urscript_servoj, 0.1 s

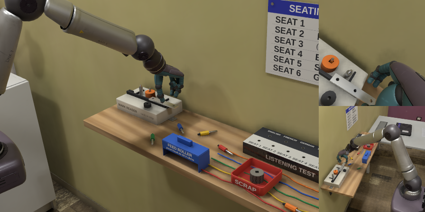R joints 15 35 3 87 28 26 -44, 656 -84 92, 0 0 -100, 99 15 0, 41, tips 15 19 124, 24 75 125, 6 75 125, -10 40 66, -21 39 59. Torso joints 645. Base. Camera -115 -1101 701, 52 72 -45, 79 -61 -8
servoj([0.2688, 0.6143, 0.0471, 1.5173, 0.4915, 0.4510, -0.7737])
rq_move(147)
set_thumb([0.015, 0.019, 0.124])
set_index([0.024, 0.075, 0.125])
set_middle([0.006, 0.075, 0.125])
set_ring([-0.010, 0.040, 0.066])
set_little([-0.021, 0.039, 0.059])
set_torso([0.645])
set_base([0.000, 0.000, 0.0000])

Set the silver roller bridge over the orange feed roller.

servoj([0.2696, 0.6179, 0.0492, 1.5214, 0.4920, 0.4414, -0.7767])
rq_move(148)
set_index([0.024, 0.074, 0.125])
set_middle([0.006, 0.074, 0.125])
set_ring([-0.010, 0.040, 0.065])
set_little([-0.021, 0.039, 0.060])
set_base([0.000, 0.000, -0.0001])
